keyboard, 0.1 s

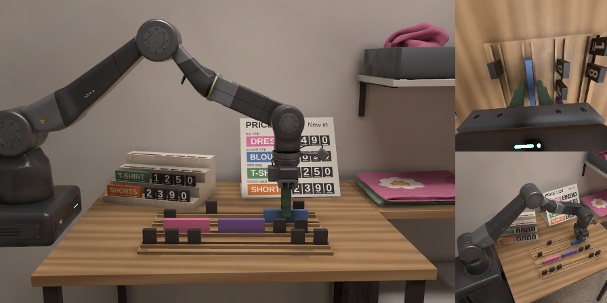R 141 376 1078, 0 100 0, -3 0 -100, 24. Base. Camera 1225, 0 20 98, 100 1 0

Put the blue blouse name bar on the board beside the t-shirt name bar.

> f1 x24
